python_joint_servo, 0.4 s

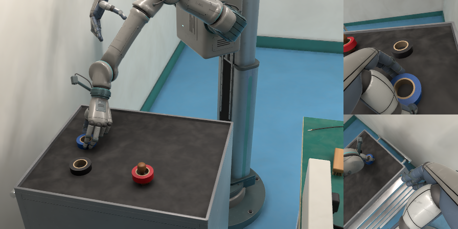R joints 142 45 59 113 119 55 -112, 457 25 246, -33 76 -57, 85 -2 -52, 93, tips 15 -10 122, 21 103 119, 4 105 123, -13 105 119, -28 101 98. L joints 130 -4 -10 86 -46 -32 143, 670 338 22, 40 -7 -91, -14 -99 1, 57, tips 15 -10 122, 24 -82 123, 6 -82 123, -8 -31 78, -18 -32 70. Torso joints 677. Camera 903 1528 873, -34 -76 -55, -90 43 -3
right.servo_j([2.474, 0.792, 1.036, 1.971, 2.081, 0.961, -1.954])
right.gripper.move(0.093)
right.move_thumb(0.015, -0.010, 0.122)
right.move_index(0.021, 0.103, 0.119)
right.move_middle(0.004, 0.105, 0.123)
right.move_ring(-0.013, 0.105, 0.119)
right.move_little(-0.028, 0.101, 0.098)
left.servo_j([2.278, -0.078, -0.183, 1.504, -0.804, -0.551, 2.489])
left.gripper.move(0.057)
left.move_thumb(0.015, -0.010, 0.122)
left.move_index(0.024, -0.082, 0.123)
left.move_middle(0.006, -0.082, 0.123)
left.move_ring(-0.008, -0.031, 0.078)
left.move_little(-0.018, -0.032, 0.070)
torso.move(0.677)

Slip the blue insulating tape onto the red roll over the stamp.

left.servo_j([2.275, -0.079, -0.184, 1.503, -0.804, -0.550, 2.490])
left.gripper.move(0.039)
left.move_thumb(0.016, -0.032, 0.119)
left.move_index(0.023, -0.069, 0.122)
left.move_middle(0.006, -0.069, 0.121)
left.move_ring(-0.008, -0.030, 0.071)
left.move_little(-0.016, -0.031, 0.063)
